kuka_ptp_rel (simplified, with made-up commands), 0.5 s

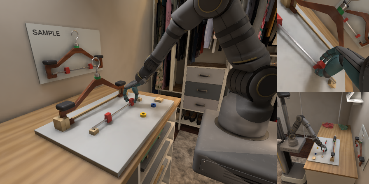R joints -34 28 -47 119 87 23 -84, 511 -37 892, 0 1 -100, 100 3 0, 31, tips 12 18 104, 18 61 105, 3 61 105. Torso joints 531. Base. Camera 163 520 1166, 45 -83 -33, -88 -48 0

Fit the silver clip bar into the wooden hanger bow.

PTP_REL {A1 -3.39, A2 -3.08, A3 -3.94, A4 -0.61, A5 -10.12, A6 0.61, A7 9.27}
GRIP(30.6)
SET_thumb({thumb_x 0.9, thumb_y 0.3, thumb_z 1.0})
